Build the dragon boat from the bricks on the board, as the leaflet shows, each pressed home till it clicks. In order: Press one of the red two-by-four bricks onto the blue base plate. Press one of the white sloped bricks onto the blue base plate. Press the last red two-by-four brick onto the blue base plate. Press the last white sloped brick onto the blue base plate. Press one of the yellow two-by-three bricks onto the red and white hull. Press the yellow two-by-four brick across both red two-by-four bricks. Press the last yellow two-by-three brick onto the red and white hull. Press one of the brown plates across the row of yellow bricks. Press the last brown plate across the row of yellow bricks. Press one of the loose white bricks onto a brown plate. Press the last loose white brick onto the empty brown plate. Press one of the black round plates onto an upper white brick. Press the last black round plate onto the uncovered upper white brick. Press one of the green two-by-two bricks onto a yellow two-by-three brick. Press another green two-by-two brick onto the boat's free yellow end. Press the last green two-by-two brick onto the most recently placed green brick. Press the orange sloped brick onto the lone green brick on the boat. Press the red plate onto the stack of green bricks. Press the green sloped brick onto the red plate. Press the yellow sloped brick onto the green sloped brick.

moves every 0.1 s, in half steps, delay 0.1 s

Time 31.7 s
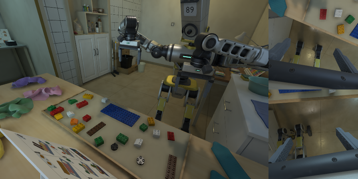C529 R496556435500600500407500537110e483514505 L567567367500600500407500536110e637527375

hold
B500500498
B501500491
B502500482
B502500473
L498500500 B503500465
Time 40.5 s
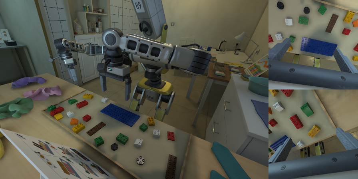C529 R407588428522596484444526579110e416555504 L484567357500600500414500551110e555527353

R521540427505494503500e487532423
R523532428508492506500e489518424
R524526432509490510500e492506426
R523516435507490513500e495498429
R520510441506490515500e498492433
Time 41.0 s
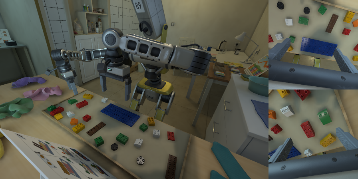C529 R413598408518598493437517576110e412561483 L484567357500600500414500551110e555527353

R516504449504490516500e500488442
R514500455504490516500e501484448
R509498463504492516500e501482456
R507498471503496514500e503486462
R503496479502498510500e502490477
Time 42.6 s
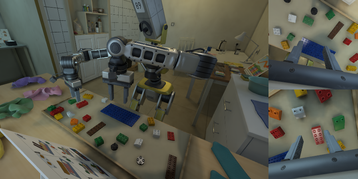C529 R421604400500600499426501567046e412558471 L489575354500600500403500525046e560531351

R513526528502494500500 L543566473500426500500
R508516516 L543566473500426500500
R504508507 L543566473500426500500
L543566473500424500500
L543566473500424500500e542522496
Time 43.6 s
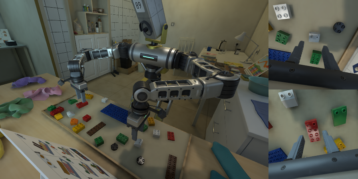C529 R424611406500600500423500564046e412560477 L511608340500600500452500412046e582545346

L505508497500490500500
hold
L500500500
hold
R500504500
R500520500
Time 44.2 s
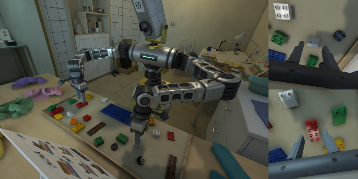C529 R424611406500600500423500564046e412559477 L512611339500600500462500408046e584546346

R500538498
R500540498
R500530500
R500516502
hold
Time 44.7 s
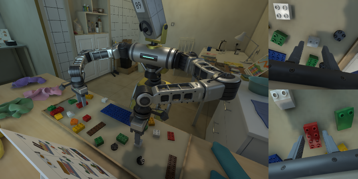C529 R424618406500600500423500564046e412562477 L512611339500600500461500408046e583546346

hold
R500498500498500500460
R500498500498500500460
R500500500500500500460
hold
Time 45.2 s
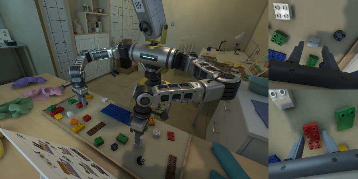C529 R424619406500600499423501564046e412562478 L512611339500600500461500408046e583546346

hold
R500500500500500500460
hold
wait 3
R500482500
R502466500500502500500
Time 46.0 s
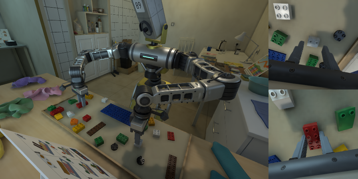C529 R424619406500600499423501564030e412562478 L512611339500600500461500408046e583546346

R519464495500514500500
R543474489500532500500
R572478482500552500500
R594482479502566500500
R601486477502574500500
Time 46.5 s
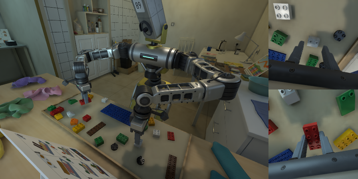C529 R433611404500600499441501580030e412562473 L512611339500600500461500408046e583546346

R601490477500576500500
R599494477500576498500
R601496477500574498500e527514425
R601500477500574500500e530500420
R598502478500574500500e532492422
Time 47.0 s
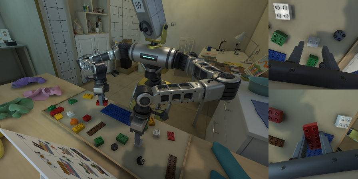C529 R461608397500600500507500600030e418567453 L512611339500600500461500408046e583546346

R576508483500560498500e527490442
R553514489500540498500e521498462
R527518493500520498500 L500500500
R508518498500506500500
hold
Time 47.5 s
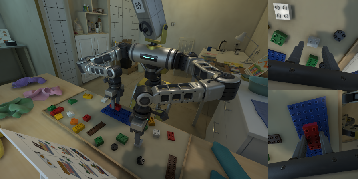C529 R479611393500600500551500586030e424566439 L512611339500600500461500408046e583546346

hold
R500500500
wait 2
R498514499
R498524499
R498520499500502500500
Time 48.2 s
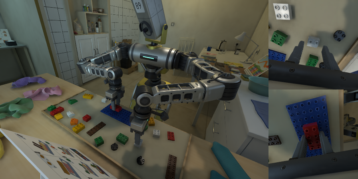C529 R479614393500600500551500586030e424567439 L512611339500600500461500408046e584546346

R500512500
R500514500
R500516500
R500524500
R500530500
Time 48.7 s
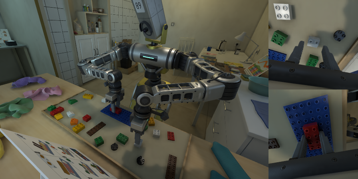C529 R479617393500600499552501586030e425568440 L512610339500600500461500408046e584546346

R500526500
hold
hold
L498522499
R500524500 L498540500500502500500
R500514500 L500540498
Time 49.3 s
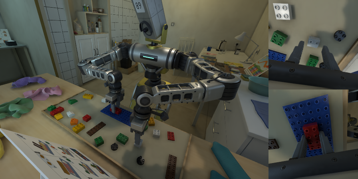C529 R479617393500600499552501586030e425569440 L512612340500600500461500408046e583547346

R500504500 L500528498
R500500500 L500516498
hold
hold
R500500500500500500515 L500500502500500500460
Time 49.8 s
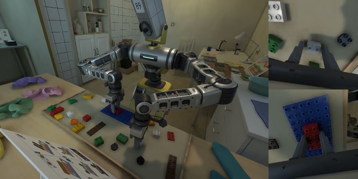C529 R479617393500600500552500586030e425569440 L512619339500600500461500408046e583550347

L500500500500500500460
L500500500500500500460
hold
hold
hold
R500482500
